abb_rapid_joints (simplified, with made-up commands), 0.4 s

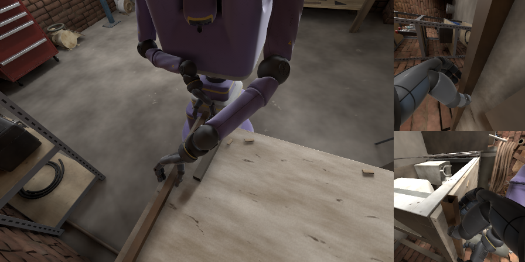R joints 23 11 -69 102 -9 -46 -26, 383 81 27, 73 1 -69, -2 100 0, 41, tips 17 11 106, 26 67 107, 7 67 107. L joints 50 11 -49 53 65 -31 -92, 662 84 26, 68 3 -73, -3 100 1, 39, tips 17 -12 106, 26 -67 107, 7 -67 107. Torso joints 320. Camera 810 308 587, -52 -32 -80, -41 91 -9
T_ROB_R: MoveAbsJ [22.9,11.3,-69.3,101.9,-9.0,-46.0,-26.5], v10, fine, tool0;
T_ROB_R: g_MoveTo 40.6;
T_ROB_R: Set_thumb [16.8,10.9,105.6];
T_ROB_R: Set_index [26.3,67.0,106.7];
T_ROB_R: Set_middle [7.2,67.0,106.7];
T_ROB_L: MoveAbsJ [50.1,11.1,-48.6,52.5,65.4,-31.3,-92.2], v10, fine, tool0;
T_ROB_L: g_MoveTo 39.0;
T_ROB_L: Set_thumb [17.1,-12.4,105.8];
T_ROB_L: Set_index [26.3,-67.0,106.7];
T_ROB_L: Set_middle [7.2,-67.0,106.7];
Set_torso [319.8];

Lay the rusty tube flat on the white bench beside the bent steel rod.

T_ROB_R: MoveAbsJ [22.5,11.3,-69.3,101.2,-9.6,-45.1,-26.2], v20, fine, tool0;
T_ROB_R: g_MoveTo 27.7;
T_ROB_R: Set_thumb [16.9,15.9,105.5];
T_ROB_R: Set_index [26.3,59.1,106.6];
T_ROB_R: Set_middle [7.2,59.1,106.6];
T_ROB_L: MoveAbsJ [50.3,10.3,-48.4,50.3,67.2,-30.7,-94.9], v30, fine, tool0;
T_ROB_L: g_MoveTo 26.3;
T_ROB_L: Set_thumb [17.1,-17.4,105.8];
T_ROB_L: Set_index [26.3,-59.1,106.6];
T_ROB_L: Set_middle [7.2,-59.1,106.6];
